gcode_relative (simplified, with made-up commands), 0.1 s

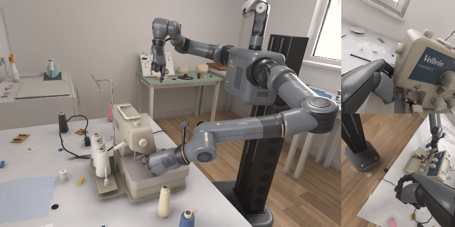R 521 -89 1073, 22 -52 -83, -16 82 -55, 0, tips 35 77 95, 30 110 121, 6 40 65, -13 38 60. L 573 398 863, 33 -78 -53, -85 -49 18, 6, tips 17 -30 123, 25 -60 125, 6 -45 64, -14 -43 57. Base. Camera 605 1051 1312, -14 -91 -38, -99 12 6

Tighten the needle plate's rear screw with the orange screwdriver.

T2 G91 G1 X-0.6 Y-2.1 Z0.3 A-0.3 B0.0 C2.1 S0.0
